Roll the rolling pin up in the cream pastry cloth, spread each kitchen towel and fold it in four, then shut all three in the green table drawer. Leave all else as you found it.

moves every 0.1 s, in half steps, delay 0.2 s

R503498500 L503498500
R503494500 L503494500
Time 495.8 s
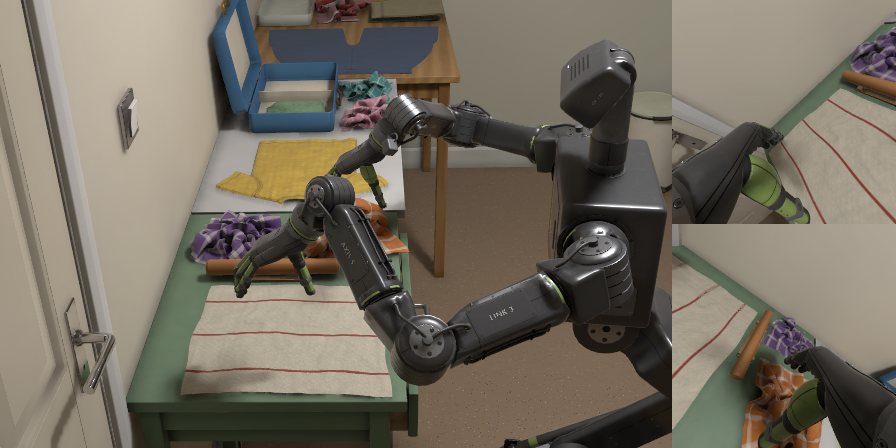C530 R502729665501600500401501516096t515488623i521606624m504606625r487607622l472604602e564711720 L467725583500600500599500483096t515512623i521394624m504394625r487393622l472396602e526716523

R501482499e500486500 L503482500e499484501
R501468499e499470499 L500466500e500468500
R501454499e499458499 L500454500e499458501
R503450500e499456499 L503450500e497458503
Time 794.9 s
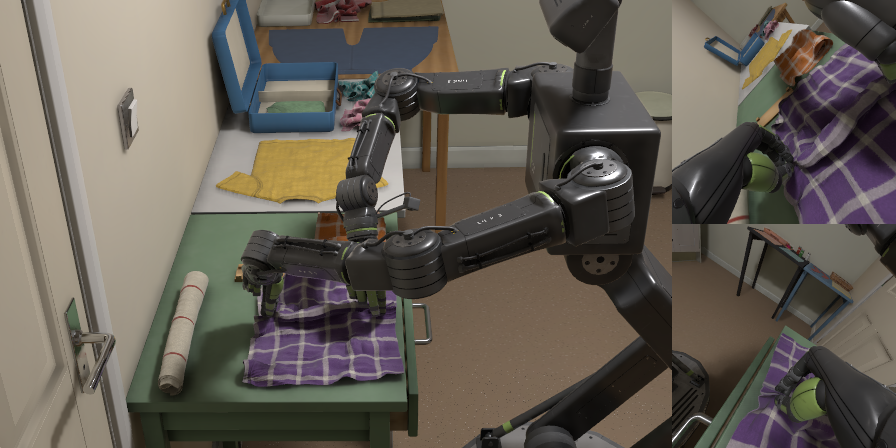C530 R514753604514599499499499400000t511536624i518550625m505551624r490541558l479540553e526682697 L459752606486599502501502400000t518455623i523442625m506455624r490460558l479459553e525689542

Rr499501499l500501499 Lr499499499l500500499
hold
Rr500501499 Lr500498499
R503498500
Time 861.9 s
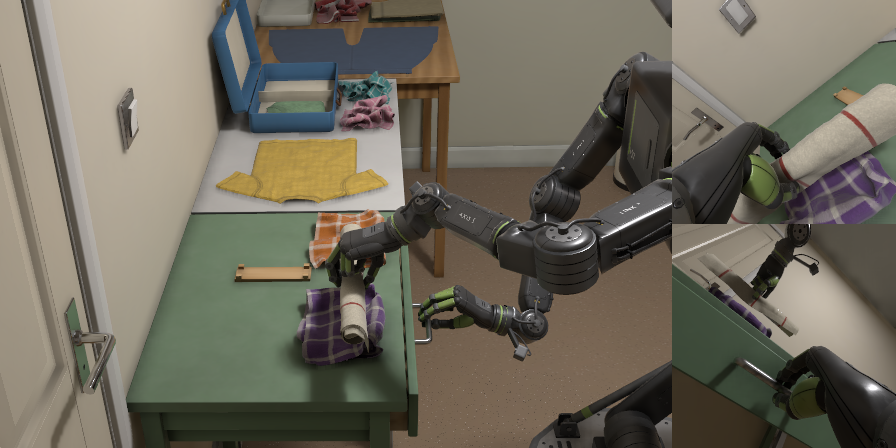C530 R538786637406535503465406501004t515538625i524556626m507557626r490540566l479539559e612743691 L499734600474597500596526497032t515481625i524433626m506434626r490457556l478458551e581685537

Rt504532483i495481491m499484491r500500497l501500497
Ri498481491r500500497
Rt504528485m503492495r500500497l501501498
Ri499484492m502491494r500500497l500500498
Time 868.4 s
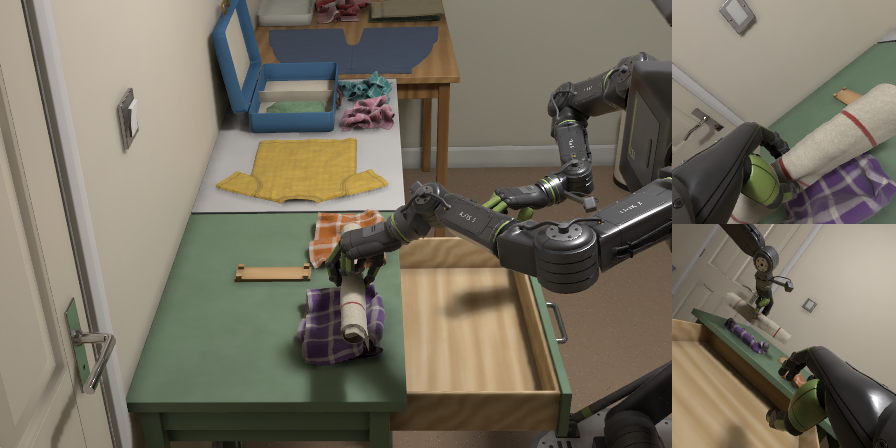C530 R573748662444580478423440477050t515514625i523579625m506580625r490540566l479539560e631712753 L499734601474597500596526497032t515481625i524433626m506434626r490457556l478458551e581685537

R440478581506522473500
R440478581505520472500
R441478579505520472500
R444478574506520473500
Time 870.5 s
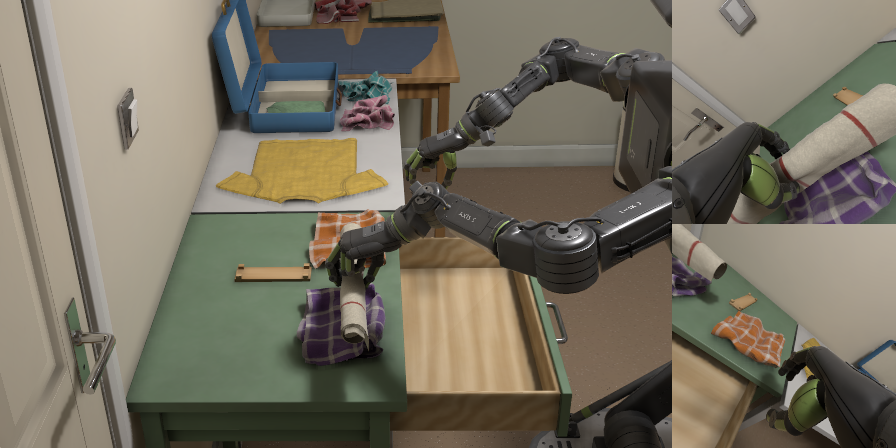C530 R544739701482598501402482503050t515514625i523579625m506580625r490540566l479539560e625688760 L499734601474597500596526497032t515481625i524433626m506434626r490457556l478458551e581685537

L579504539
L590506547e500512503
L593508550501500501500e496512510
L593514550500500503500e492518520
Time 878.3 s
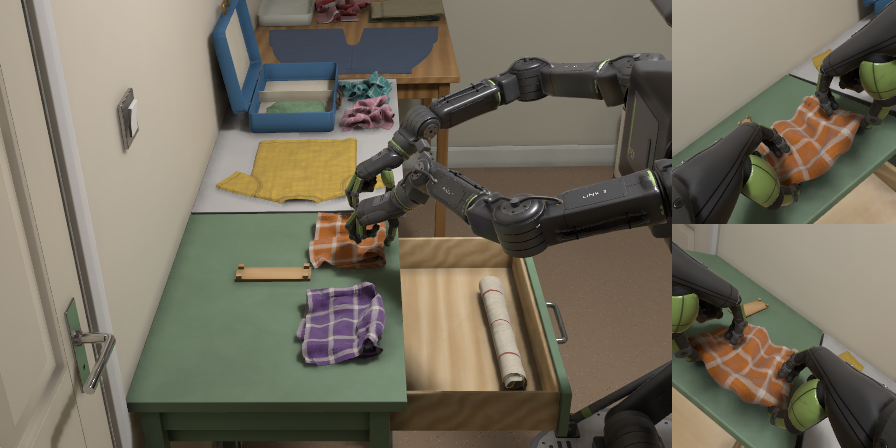C530 R511754701491598483402489486042t515518624i524575625m506575625r490540567l479539560e606695748 L511753670493598518597511480045t515483624i524423626m506423625r490460566l478461560e574700587

R503522497 L501524499t501491499i500506500m500506499r500500498l500499498
R501520499 L503520497t500503500i500499500m500499500r500500501l500500501
R501518499 L503516497i500498500l500500501
R503510497 L503510500t499506501
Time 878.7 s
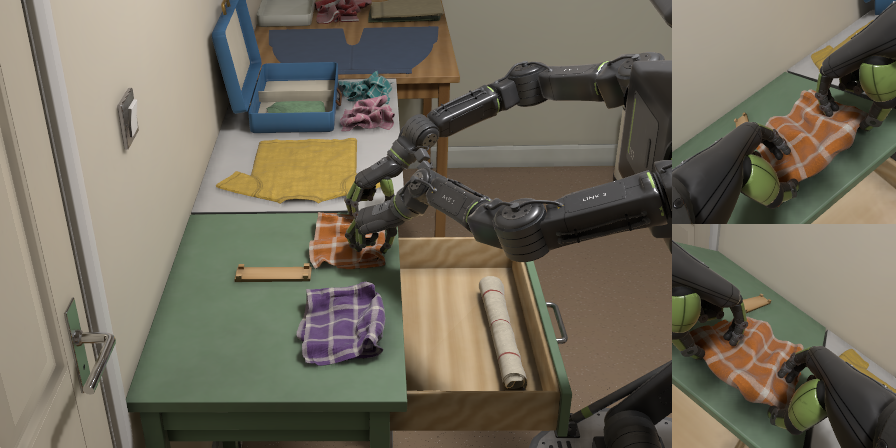C530 R511759701491598483402489486042t515518624i524575625m506575625r490540567l479539560e606698747 L511759670492598518597511480034t516476624i524428625m506427625r490460565l479461558e575703588

R503502497 Lt499504500
R500500497 L503504500t500504501
R500502497 L501502499
Lt500504501
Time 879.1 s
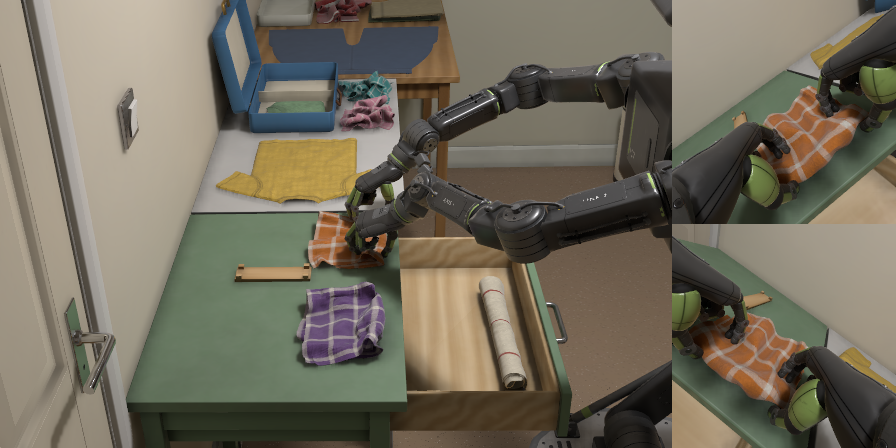C530 R511761701491598483402489486042t515518624i524575625m506575625r490540567l479539560e605699746 L511760670492598518597512480040t515480624i524425625m506424625r490460566l479461560e576704589

Lt501505500
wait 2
Rt500501500 L504502498t500505501
Rt500501501
hold
Rt500505500i500496500m500496500 Lt500498501i500505500m500504501
Rt500506500 Lt500496500
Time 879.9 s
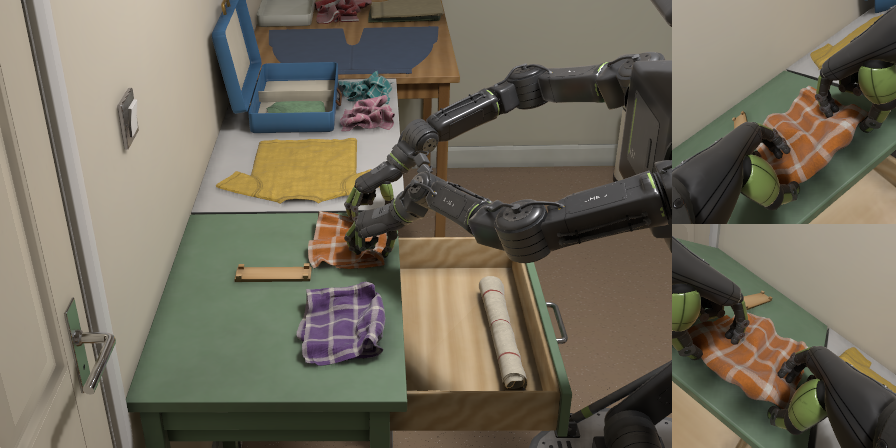C530 R510761700491598483402489486043t515518625i524575625m506575625r490540567l479539560e605699746 L511760670492598518597512480042t515481624i524425625m506424625r490460566l479461560e576704589

Ri500495500m500496500 Lt500495500i500505500m500505500
Rt500505499i500495500m500496500 Lt501494500i500505500m500506500
Rt500506499i500495500m500496500 Li500505500m500506500
Rt500505500i500495500m500496501 Lt500494500i500505500m500506500
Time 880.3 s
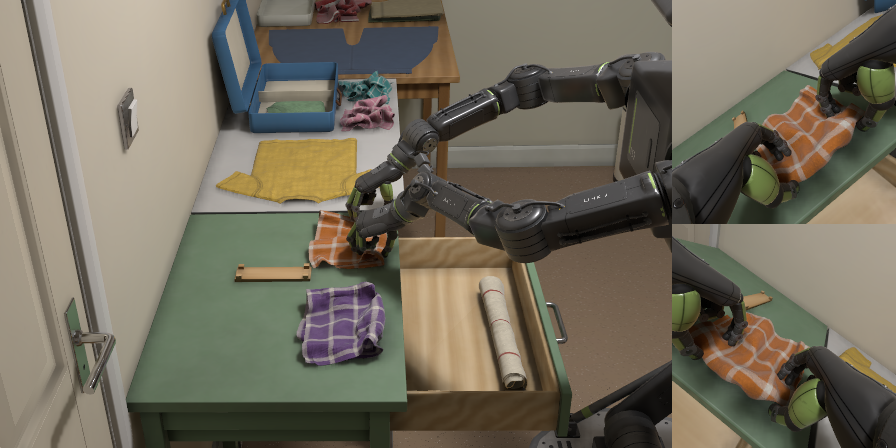C530 R511761700491598483402489486034t515521625i524571625m506571625r490540567l479539560e605699746 L511760670492598518597511480034t515479625i524431625m506429626r490460566l479461560e576704589

R501500499i500495500m500496500 Lt500493500i500505500m500506500
Rt500504500i500495500m500495500 Lt500493499i500505500m500506499
Rt500505500i500494500m500495500 Lt500493499i500505500m500506499
Rt500506500i500494500m500495500 Lt500494500i500505500m500506500
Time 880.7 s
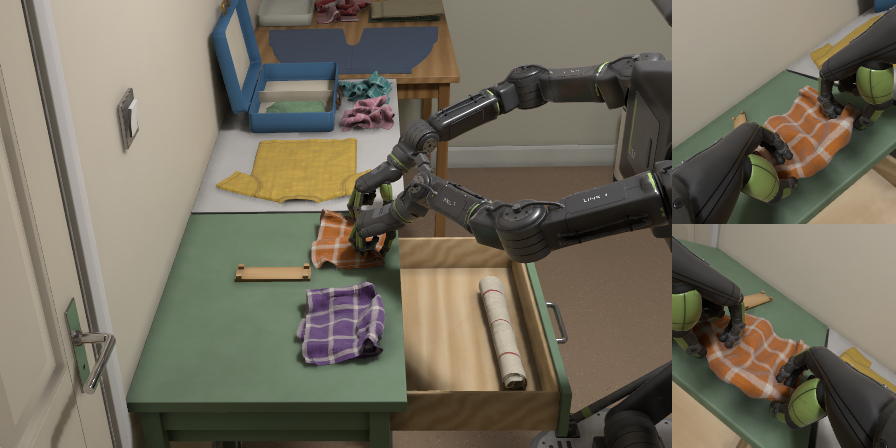C530 R511761700491598483402489486025t515525625i524565626m506566625r490540567l479539560e605699746 L511760670492598518597511480022t515473625i524437625m507436626r490460566l479461560e576704589

Rt500505500i500494500m500495500 Li500505500m500505500
Rt500506500i500493500m500495500 Lt500495500i500506500m500503500
Rt500506499i500493499m500495500 Lt500493499i500506500m500500499
Rt500507500i500492499m500495500 Lt500492499i500506499
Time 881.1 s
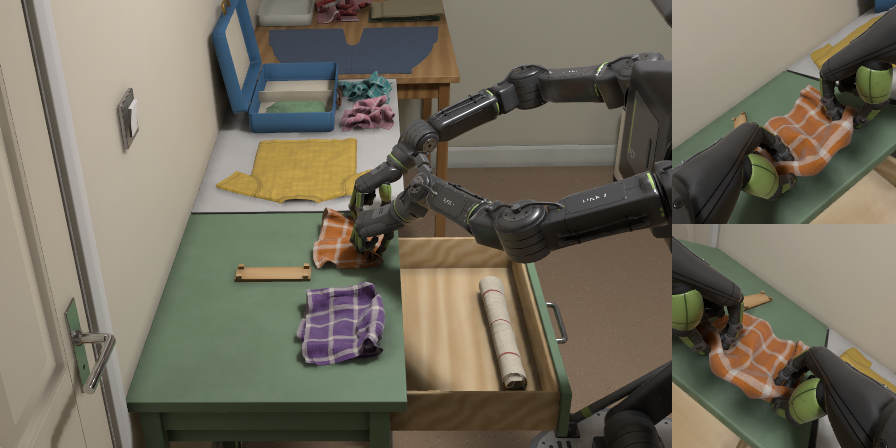C530 R510761700491598483402489486014t515530625i524559626m506560625r490540567l479539560e605699746 L511760670492598518597512480011t515469625i524443626m507441626r490460566l479461560e576704589

Rt500506500i499492499m500495500 Li500507499
Rt500506500i499493499m500494500 Lt500497499i499504499
Rt500509499i499493498m500494499 Lt501488496i498506497m499505498r500500499l500500499
Rt500504499m500493499 Lt502480493i496510496m499510497r500500497l501500497
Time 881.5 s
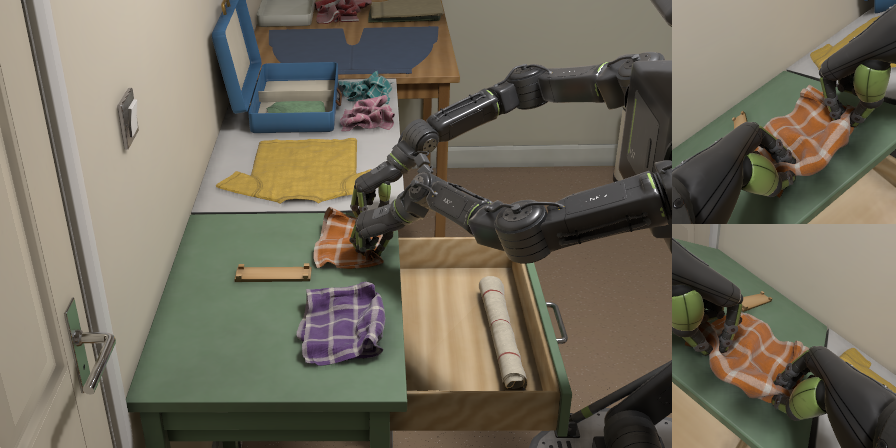C530 R510761700491598483402488486005t515534626i525553626m506555626r490540567l479539560e605699746 L511760670492598518597512480006t515465625i525448626m507440625r490460566l479461560e576704589

Rt500512497i498494498m500495498r500500499l500500499 Lt503474490i496512495m499511496
Rt501521493i496490496m499491495r500500497l500500498 Lr500500497l501499497
Rt502529489i495487495m499488493l500500497 Li497512495r500500497
Rt503530488i495486494m499487493r500500497l501500497 Lr500500497l500500498
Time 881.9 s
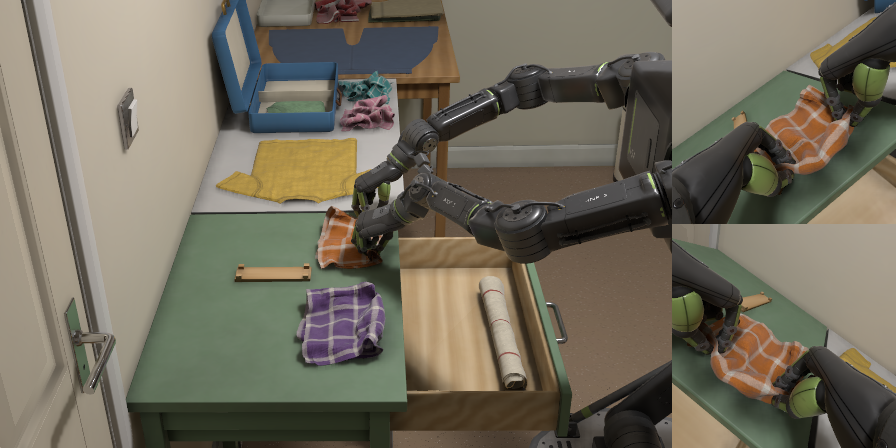C530 R510761700491598483402488486002t515535626i525550626m507553627r490540566l479539559e605699746 L511760670492598519597512480000t513462624i523449626m506446624r490460563l479461557e576704589

Rm498487493r500500497 Lm500507496r500500497l500500498
R503496500r500500497l501501497 L500494497r500500497l500500498
R503488500r500500497 L500486497l500499498
R503478500r500500497l500500498 L500476497i496512495m499507497r500499498l500499498
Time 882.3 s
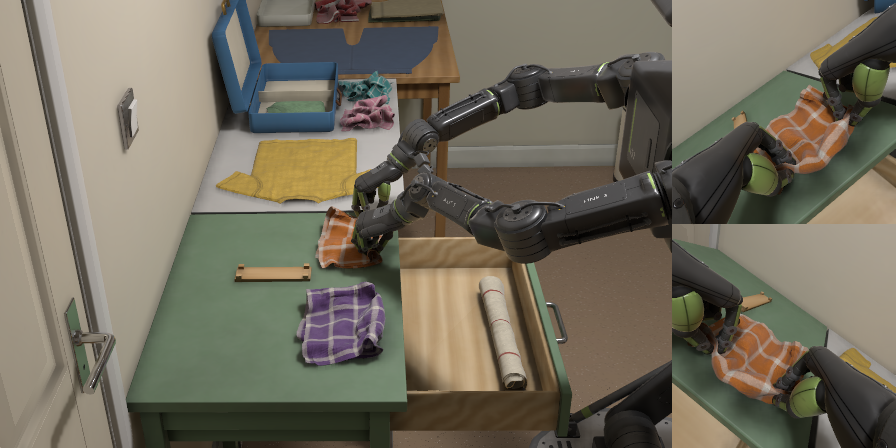C530 R510761700491598483402488486001t514536626i523550625m507553626r490540562l479539556e605699746 L511760670492598518597512480000t514462624i524450625m506446624r490460560l479460554e576704589

R503468497r500500497l500500498 L503468497l500499498
R503468497 L504468498r500499499
R501474499r499501498l500501499 L503474497r499499499l500499499
R501484499l500501499
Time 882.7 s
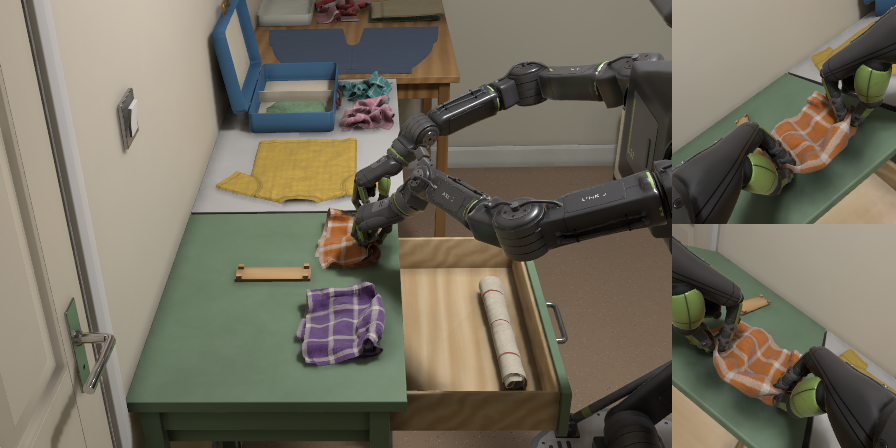C530 R510757700491598483402489486001t514536626i523550625m506552626r491540558l479539553e606698747 L511755670492598518597511480000t513461624i524449626m506447623r490459557l478459552e575703588

Rr500501499 Lr500499499
Rr500501499l500501499 Lr500498499
Rr500502499
Rl500501499
hold
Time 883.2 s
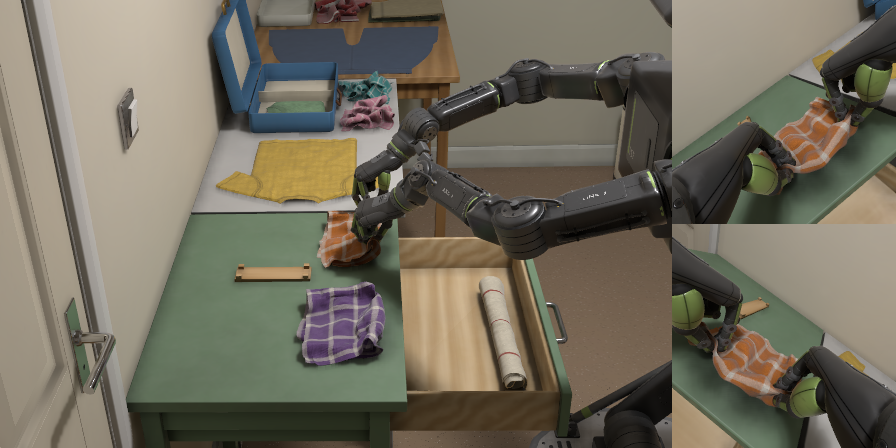C530 R510754701491598483402489486001t514536626i523550625m506552626r490541556l478541551e606696747 L511753670492598518597511480000t513461624i524449626m506447623r490457556l478458551e575701587

R503496497 L503496497
hold
hold
R501496499
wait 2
R508494491 L508496491
R518492484 L517494483
R530488471 L529490472
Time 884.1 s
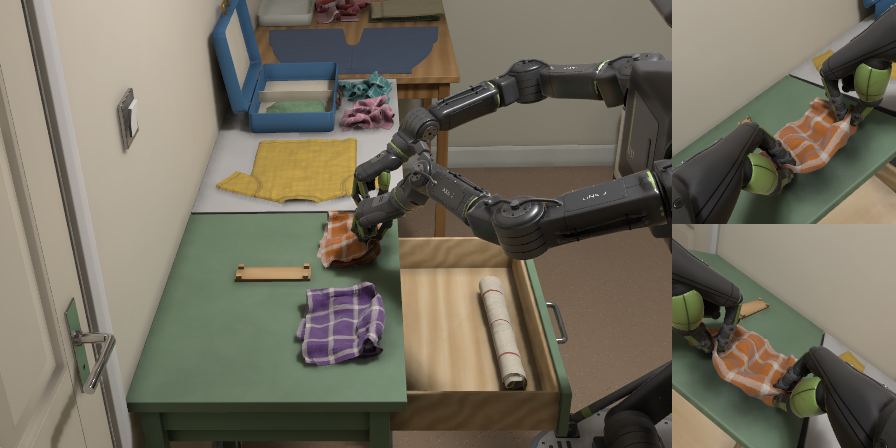C530 R510754700491598483402489486001t514536626i523550625m506552626r490542556l478542551e606696747 L511753670492598518597511480000t513461624i524449626m506447623r490457556l478458551e575701587

R543484461500498500500 L540486461499500499500
R551480452 L548482452e497496439
R557482449 L554484449e500496436
R560488452 L557492452e507504438
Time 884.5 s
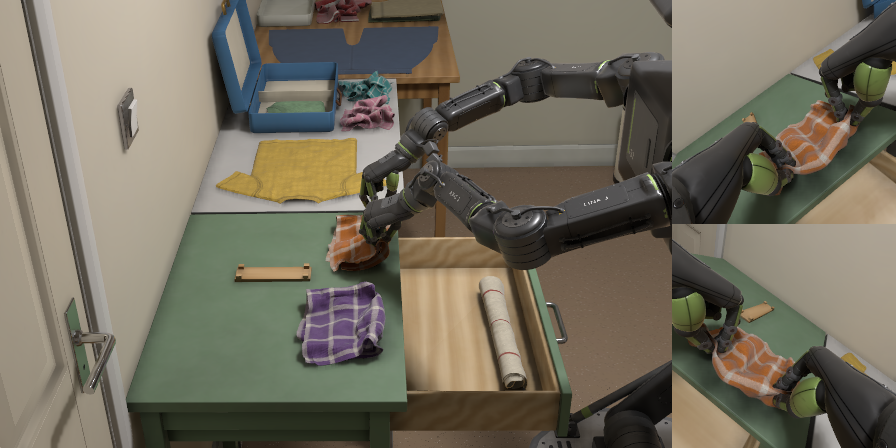C530 R516752695491598483402488485001t514536626i523550625m506552626r490542556l478542551e608696749 L516751665492598518597511480000t513461624i524449626m506447623r490457556l478458551e574702579

R560496458 L558500456499500501500e510510446
R563510463500500503500 L561512465500500503500e513516454
R564522470500500506500 L564524470499500504500
R560534477500498506500 L559534476500502506500
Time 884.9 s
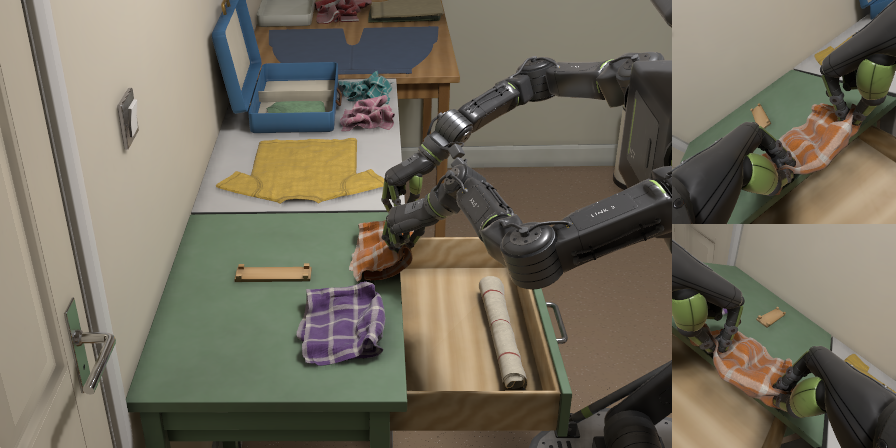C530 R529750685491598483402488485001t514536626i523550625m506552626r490542556l478542551e612697751 L528750654491598518597512480000t513461624i524449626m506447623r490457556l478458551e575703565

R550542482500498506500 L550542482500502506500
R536552488502500504500 L536552488t504477491
R524560492500500503500 L525560494500500503500e517532500
R518564495500500503500e511528491 L515564495499500504500i496513495e517532502
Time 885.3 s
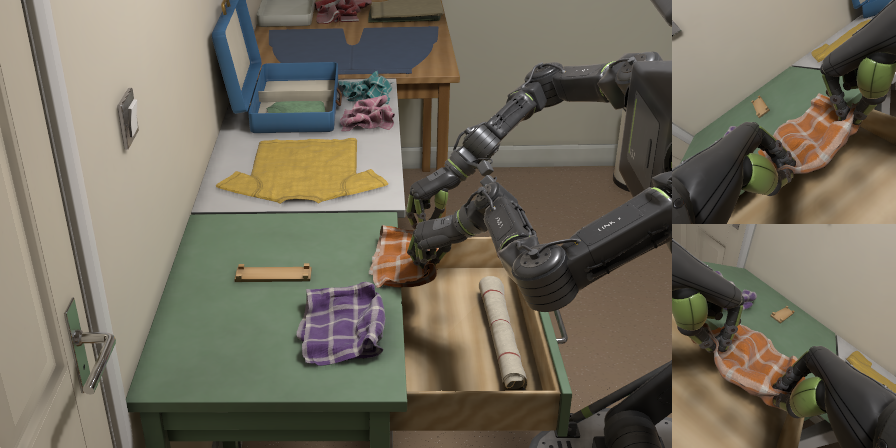C530 R541757680487598482402484485001t514536626i523550625m506552626r490542556l478542551e618702753 L540757649488598518597516480000t513461624i524449626m506447623r490457556l478458551e580709558

R516566498500500503500e511528491 L514564497e519532507
R514562497500500503500e511530488 L516562498500500503500e520532505
R516560498e512530490 L518560498t505476490m500508497e519530507
R520550500e513524493 L521552498e517526505
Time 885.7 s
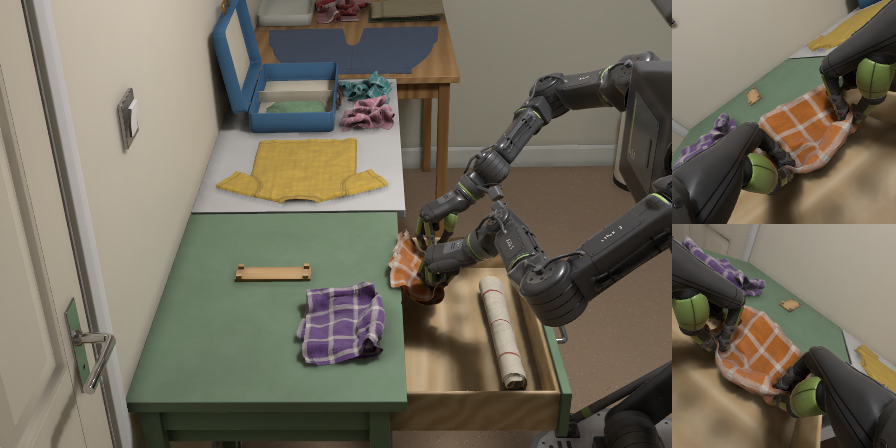C530 R545771679485597483403482485001t514536626i523550625m506552626r490542556l478542551e621708751 L544771648485597517596518480000t512461624i523450626m506446623r490457556l478458551e584716558

R524542498501500499500 L524542498501500499500i498513494
R530528498501500496500 L527528498501500496500
R532516498500500494500 L534518496500500494500
R537508499498500493500 L537508496498500493500i495511495
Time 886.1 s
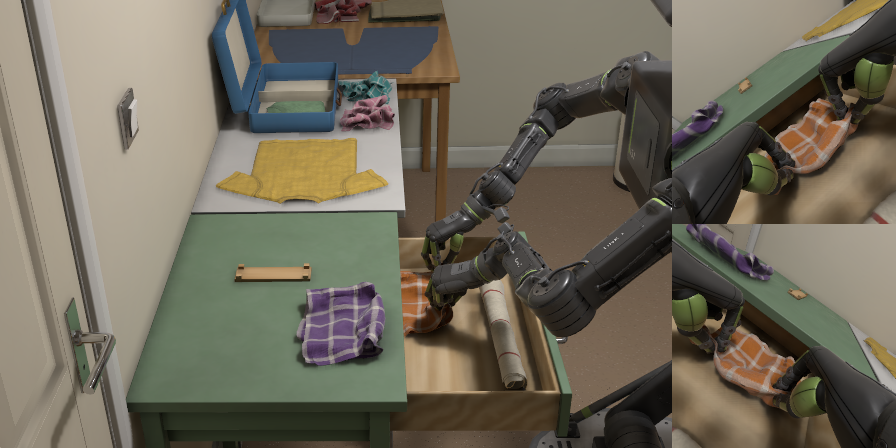C530 R549783679485597483403482485001t514536626i523550625m506552626r490542556l478542551e623714749 L548783648485597518596518480000t513461624i523450626m507447624r490457556l478458551e588722560

R538506498500500492500 L538506498500500492500
R535504498500500492500 L535502498500500492500
R530502498501500493500 L531502496500500492500e501500499
R523500499501500496500 L524502498e500498500
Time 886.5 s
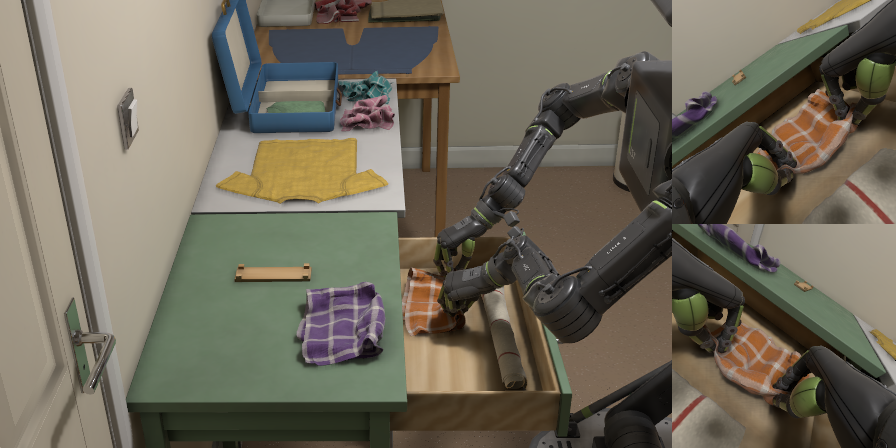C530 R557786679490598482402487485001t514536626i523550625m506552626r490542556l478542551e626714750 L556786648490598518597513480000t513461624i525451625m507447624r490457556l478458551e590725559

R516500498500500497500 L514500500500500497500
L508498500
hold
hold
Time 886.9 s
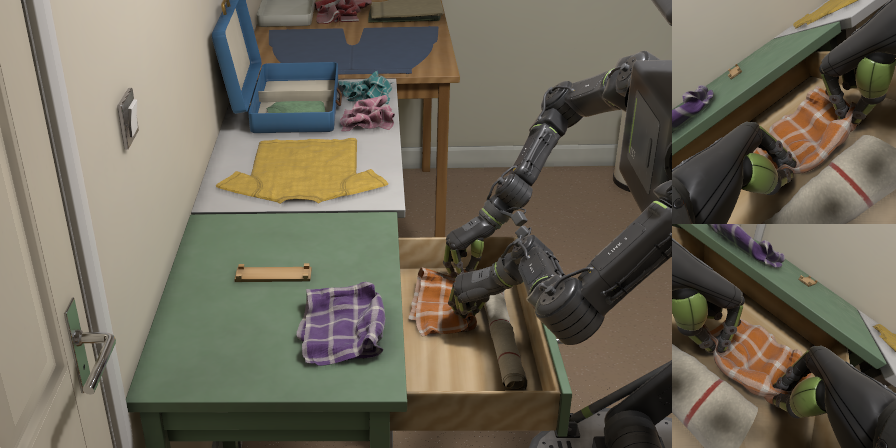C530 R562786678493598482402491485001t514536626i523550625m506552626r490542556l478542551e628713751 L561787648494598517598509480000t513461624i524451625m507447624r490457556l478458551e590725559

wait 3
Rt503519493i500496498m500496496r500500502l500499501 Lt504486494i498503498m499500498r500501502l500501501
Rt502499498i502512501m501511499r500499503l501499503 Lt503506499i501486502m499488501r500501504l501501503
Rt501484499i501522501m501519500r500498508l501498507 Lt502520500i500478500m499480501r500503507l501503506
Rt501480499i500522499m500521500r500499505l500499505 Lt502524501i500480500m500481502r500502507l501502507
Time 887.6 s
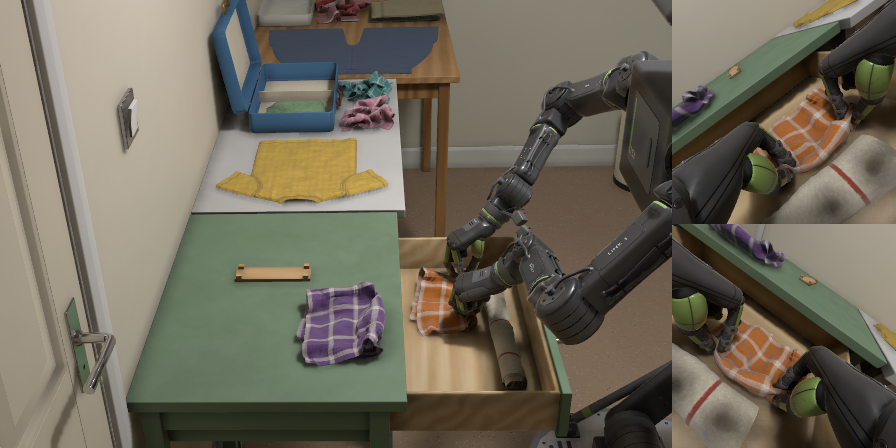C530 R562787678494598482402491485001t514536625i524550626m506554625r490542557l478541551e628713751 L562787648495598517598509480000t513460624i524449625m507445624r490458557l478459552e590725558

Rt500484500i499516498 Lt500516501i499485499r500501505
Rt500494500i499507499m500505500r500500502l500500502 Lt500505500i499493500m500496500l500500502
Lr500500502l500500501
Rr500500502 Lr500500501
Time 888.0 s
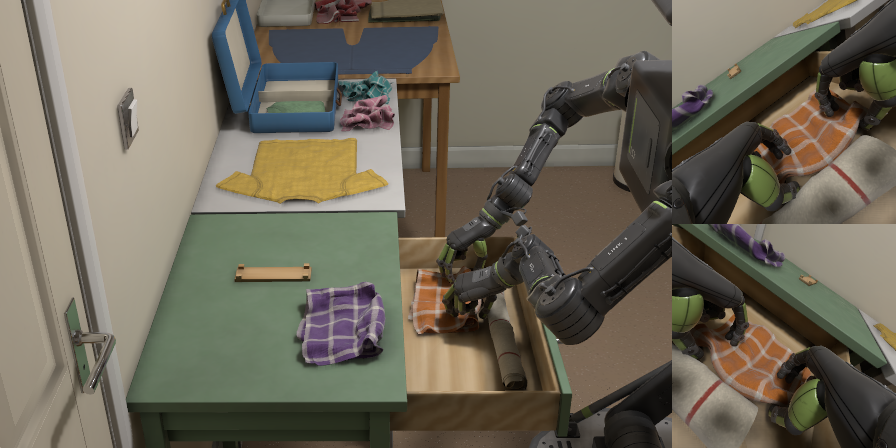C530 R562787678494598482402491485042t515518624i524574625m506576625r490541563l478540557e628713751 L562787648495598517598509480042t515482624i524426625m506425626r490460565l479461559e590725558

Rr500500502l500500501
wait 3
R504496498
L501496499
R504492498 L504492498
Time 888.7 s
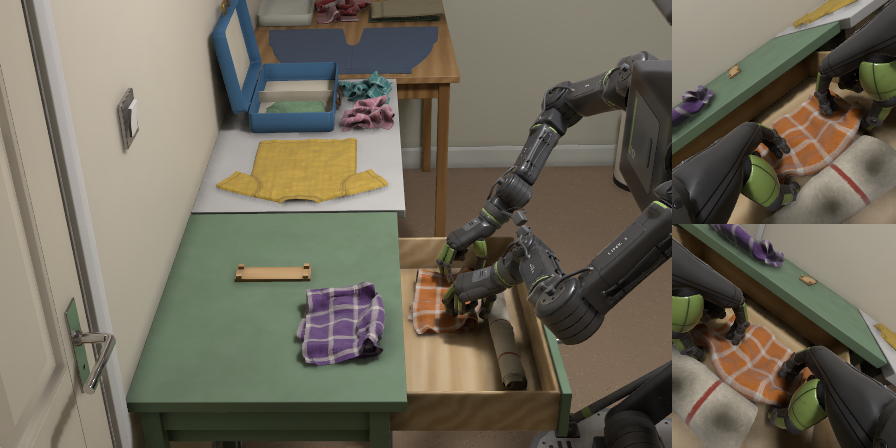C530 R562787678494598482402491485043t515518625i523576625m506576625r490541566l478540559e628713751 L562787648495598517598509480042t515482624i524424626m506424625r490460566l479461560e590725558

R504488498 L504490498
R507482498 L507484498
R510478498 L510476498
R513470498 L513470498
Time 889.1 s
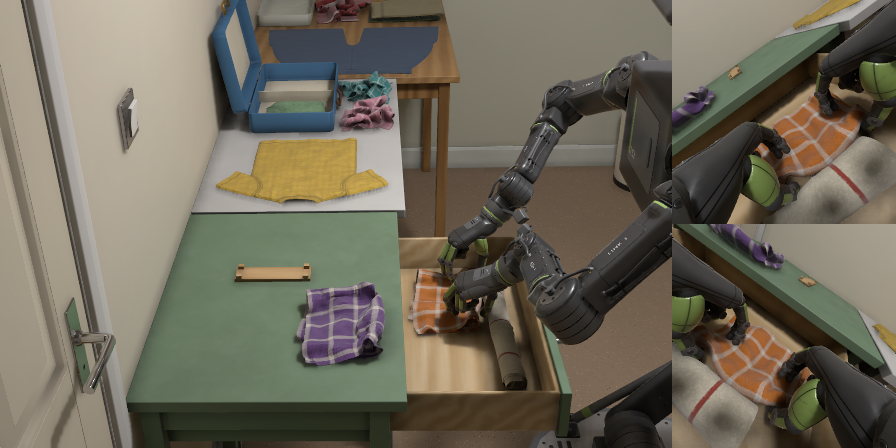C530 R563785678494598482402491485043t515518625i523576625m506576625r490541566l478540559e628713752 L562785648495598517598509480042t515482624i524424626m506424625r490460566l479461560e590725558

R514462497 L514464497
R510454498 L508454497
R503444500 L503444497e482478496
R489428500 L490428496e473466496
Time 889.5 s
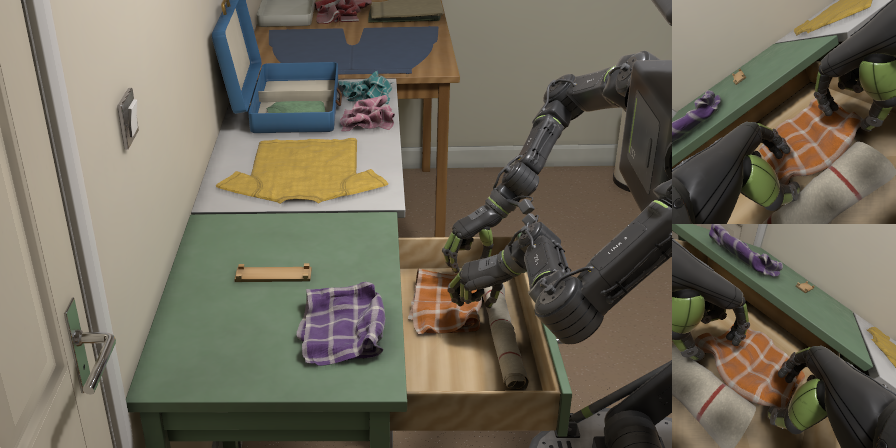C530 R565778678493598482402491485043t515518625i523576625m506576625r490541566l478540559e629710754 L565778648495598517598509480042t515482624i524424626m506424625r490460566l479461560e590724557

R479414502 L477414495e472458495
R470404499 L470404494501498499500e473454494
R467406494 L466406490e474450489
R458422477 L458424474e481452476
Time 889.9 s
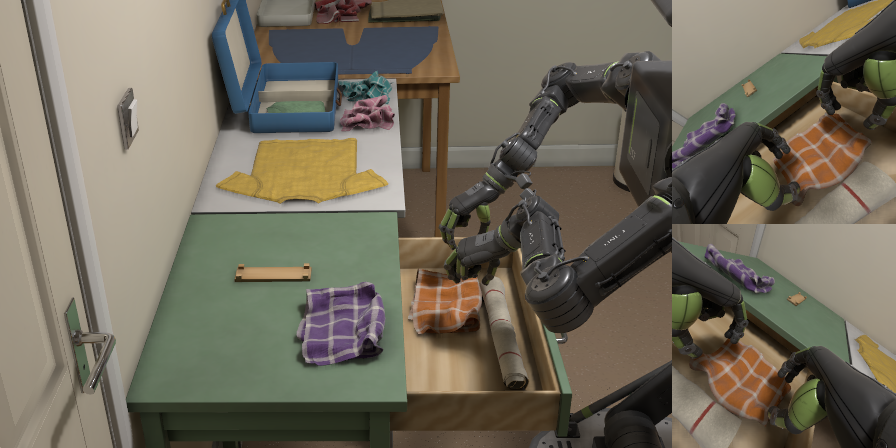C530 R562762679493598482402491485043t515518625i523576625m506576625r490541566l478540559e628703757 L561762647495598517598509480042t515482624i524424626m506424625r490460566l479461560e585717556

R452444457 L451444453
R443466435e420516454 L446466435501500501500
R439480419 L441480422
R438486414 L440486418
